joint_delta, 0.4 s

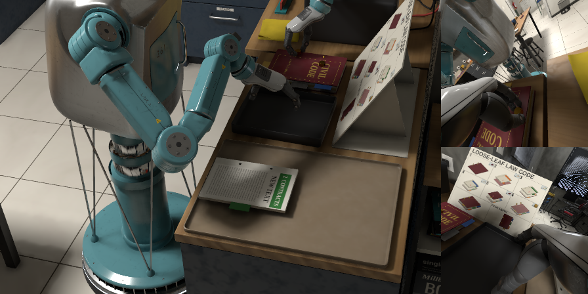R joints 56 25 -61 129 24 -96 84, 443 -20 103, 1 33 -94, 100 -4 0, 96, tips 15 -12 123, 21 106 124, 4 106 125. L joints 90 57 -98 82 121 -90 -117, 430 330 46, 0 0 -100, 74 67 -1, 16, tips 15 -32 124, 24 -63 126, 6 -63 125. Torso joints 255. Base. Camera 806 -1446 1143, -27 73 -63, 95 30 -5

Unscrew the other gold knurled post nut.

R498501499498499504500500 L530393457524334340159495t500498500i499503499m500502499 T502 B500500500
